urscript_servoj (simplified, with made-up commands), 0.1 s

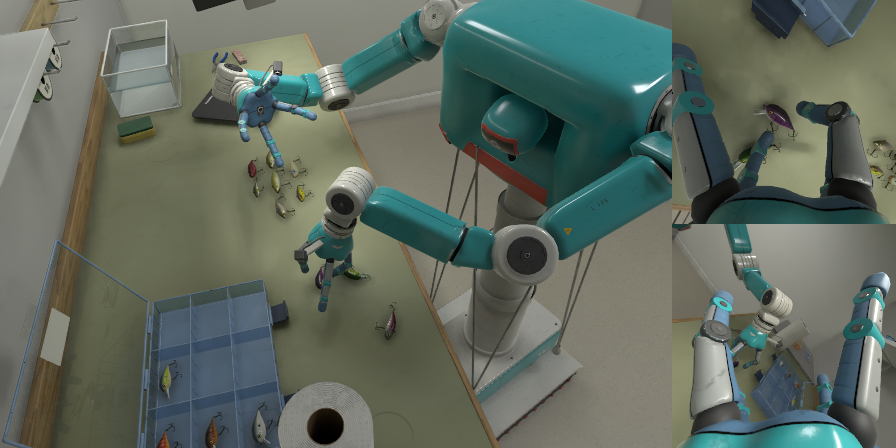R joints 36 41 1 82 129 -86 21, 486 -247 265, -2 100 0, 99 2 12, 126, tips 0 -72 124, 92 0 113, 0 73 123, -91 0 113. L joints 65 1 -44 66 -140 87 28, 535 -68 43, 27 -19 -94, 81 -49 33, 40, tips 0 27 123, 96 0 109, 0 -27 123, -94 0 110. Torso joints 459. Camera 813 495 801, -35 -61 -71, -83 56 -7
right: servoj([0.6277, 0.7142, 0.0189, 1.4396, 2.2503, -1.5065, 0.3726])
right: rq_move(0)
right: set_thumb([0.000, -0.072, 0.124])
right: set_index([0.092, 0.000, 0.113])
right: set_middle([0.000, 0.073, 0.123])
right: set_ring([-0.091, 0.000, 0.113])
left: servoj([1.1393, 0.0215, -0.7743, 1.1437, -2.4422, 1.5133, 0.4879])
left: rq_move(174)
left: set_thumb([0.000, 0.027, 0.123])
left: set_index([0.096, 0.000, 0.109])
left: set_middle([0.000, -0.027, 0.123])
left: set_ring([-0.094, 0.000, 0.110])
set_torso([0.459])

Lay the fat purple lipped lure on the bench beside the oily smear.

right: set_index([0.094, 0.000, 0.111])
right: set_middle([0.000, 0.072, 0.123])
right: set_ring([-0.094, 0.000, 0.110])
left: servoj([1.1371, 0.0244, -0.7733, 1.1486, -2.4417, 1.5125, 0.4862])
left: rq_move(173)
left: set_index([0.096, 0.000, 0.108])
left: set_ring([-0.096, 0.000, 0.109])
